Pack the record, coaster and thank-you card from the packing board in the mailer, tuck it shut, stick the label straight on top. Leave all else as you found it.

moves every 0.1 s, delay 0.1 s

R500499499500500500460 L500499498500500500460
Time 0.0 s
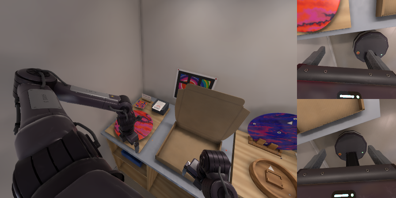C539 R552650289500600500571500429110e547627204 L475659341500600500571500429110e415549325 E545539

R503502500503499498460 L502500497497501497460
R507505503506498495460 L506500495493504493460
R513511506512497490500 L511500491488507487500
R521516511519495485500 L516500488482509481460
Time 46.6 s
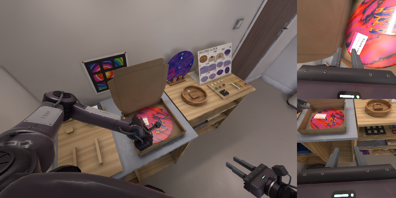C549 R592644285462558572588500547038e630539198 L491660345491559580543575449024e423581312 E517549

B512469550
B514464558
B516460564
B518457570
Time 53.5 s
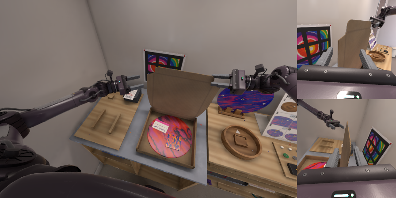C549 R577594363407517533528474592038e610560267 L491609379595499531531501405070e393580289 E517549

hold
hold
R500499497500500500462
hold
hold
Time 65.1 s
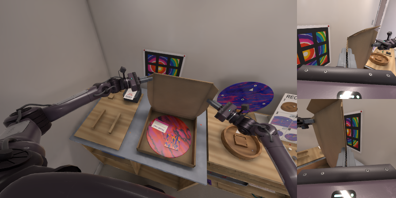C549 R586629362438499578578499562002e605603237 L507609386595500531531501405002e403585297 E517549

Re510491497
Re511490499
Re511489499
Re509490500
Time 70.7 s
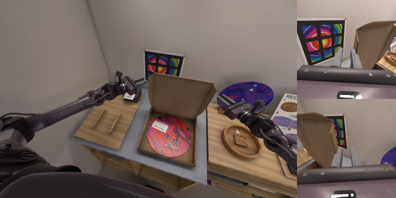C549 R597616358459512590591500541020e623585220 L496613387583511555555501417020e394585287 E517549

R485494507e499499513 L517500498e510502511
R478500506 L522499493
R478499503500500500500 L519499491
R480501490498500499500 L512501481499500502500
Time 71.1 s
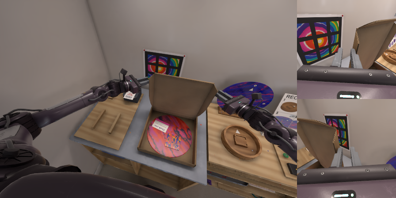C549 R592614361457515589590500543019e623583224 L503614387584515552553500415020e398585291 E517549

R480504476497499499500 L504504469498501503500
R481508464496498498500 L496508460498501504500
R482512458495498497500 L491511456497502505500
R483516457494498497500 L490515456496502506500
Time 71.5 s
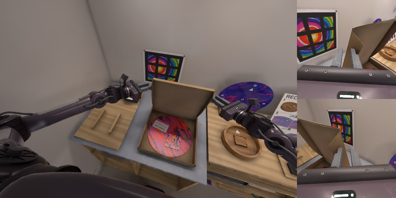C549 R585616350457520588590500544019e625580218 L503616374583520551552500415020e393583288 E517549

R484519459494497498500 L491517457496502506500
R484522460493497498500 L491521458497502505500
R485525461493498497500 L492523459497502505500
R485528463494498496500 L492527461496502506500
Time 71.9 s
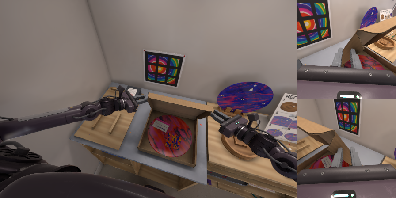C549 R580624333456529585589500546019e627572207 L498624357582529549551500414020e385575281 E517549

R485531465494498497500 L493529462496502506500
R486534467494498497500 L494532464496502506500
R487536469494498497500 L494534467497502505500
R488538472493498497500 L495536470497502505500
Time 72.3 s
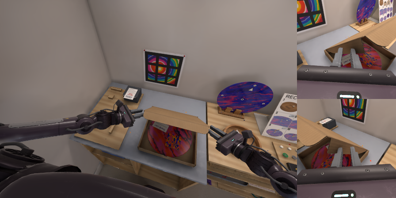C549 R576637319456538581588500547019e628568203 L494638343580540545549500413020e382571278 E517549

R489539475494498497500 L496538473497502505500
R491537480495499497500 L497535478497502505500e504510501
R493532485495499498500 L498530482497502504500e504510501
R494528488496499498500e497511505 L499526486498502503500
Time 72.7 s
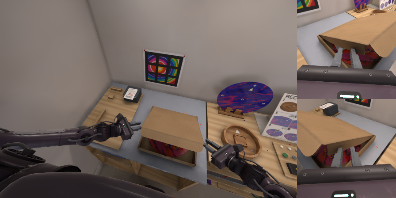C549 R573653309457547577587500549019e627571202 L491653333577548542547501412020e383574276 E517549

R494526490496499498500 L499524488498501503500
R495525491497499498500 L500523489498501503500
R495525492497499498500 L500524490498501503500
R495525493496499498500 L500524491498501502500
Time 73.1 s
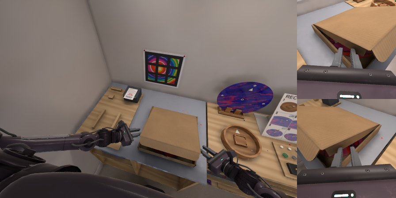C549 R572664305458552574587500550019e626576202 L490665329575553540546501411020e385579275 E517549

R496524494497499499500 L499523493498501502500
R505517493498499499500 L492515497498501502500
R515508492498499499500 L483506501499501502500
R519503492 L481501503499501501500
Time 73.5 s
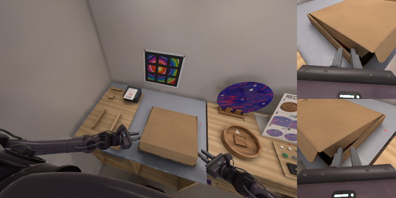C549 R573673302458556571586500551020e624580203 L487673327574556538546500411020e386583275 E517549

R518500494499500499500 L482500504
R510499496 L489499502
hold
hold
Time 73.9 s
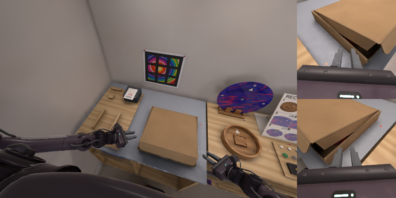C549 R579673300458557570586500551020e625577202 L481673329573557537545500411020e384579275 E517549

hold
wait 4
R502492501499501500540 L499497494504502502522
R505482503497503499540 L498494488509504504500
R509468506495506497540 L496490481515506507500
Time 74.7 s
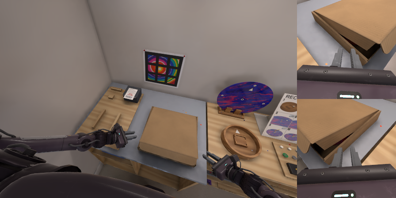C549 R579672300459558570586500551020e625576202 L481672328573557537544502410020e384578275 E517549

R512458510494508497540 L495486476521508509500
R509456520492510498540 L496485472523510509500
R503461531491512498540 L499485471523511509500
R493478543492512500533 L509485471523512509500
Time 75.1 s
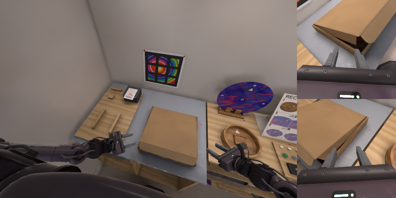C549 R584656306469566569592501540057e628566201 L479667318571554544531533411042e381573272 E517549

R484497551493511502500 L521485470523513509500
R479508554494511503500e486547548 L536487470521514508500
R477511553495510503500 L548488471518514506500
R476511551495509503500 L554489472516514506500
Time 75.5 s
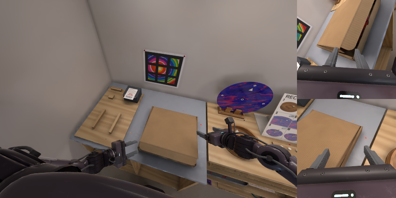C549 R578652328480573565597507523090e625581216 L488661305573549548508564423042e382577270 E517549

R476511550495509504500 L553490472516514506500e519536498
R477511551495510504500 L548494480514513505500
R477512551495510503500 L539499491510510504500
R476511551495510503500 L523503502505505502500
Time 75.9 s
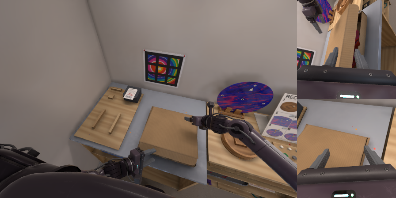C549 R568657351485577562599514508090e612594239 L511657295579544543488579441042e389592268 E517549

R476511551495509503500 L509505508502502501500
R477511549495509503500 L502504507
R478511546496509503500
R483518535497507502500 L499500499
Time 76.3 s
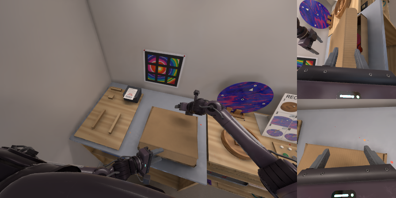C549 R556664376490582557598519490090e587596267 L518659297580544541483582445042e394597269 E517549

R488528522498505502500
R495533509
R500533500
R503527496
